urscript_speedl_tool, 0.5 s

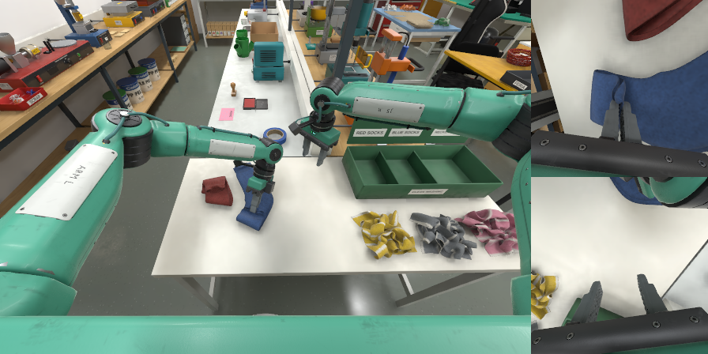R 154 455 484, 0 100 0, -64 0 77, 50. L -39 602 382, -24 85 -47, 37 52 77, 4. Base. Head 0 49. Camera 631, 0 75 66, 100 0 0

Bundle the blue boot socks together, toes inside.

speedl(in_tool([0.000, 0.000, 0.000, 0.00, 0.00, 0.00]), a=5) # right
rq_move(138) # right
speedl(in_tool([0.001, 0.003, -0.002, 0.01, 0.02, 0.01]), a=5) # left
rq_move(213) # left
set_base([0.000, 0.000, 0.000])
set_head([0.00, 0.00])
